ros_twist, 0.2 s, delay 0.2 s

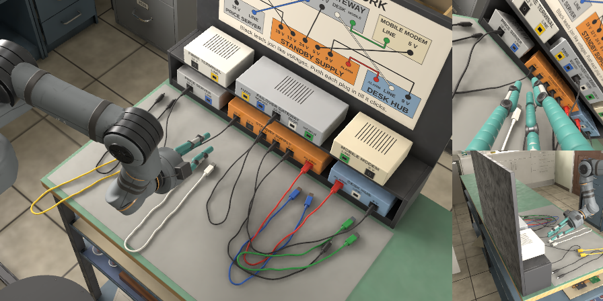R 557 -232 72, 94 5 -33, 33 3 94, 28. Base. Camera -140 -830 1257, 48 36 -80, 64 -77 4

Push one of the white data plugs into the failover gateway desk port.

twist: {linear: {x: -0.166, y: -0.006, z: -0.049}, angular: {x: 0.03, y: 0.01, z: 0.02}}
gripper: {position: 0.028}
cmd_vel: {linear: {x: 0.000, y: 0.000}, angular: {z: 0.00}}
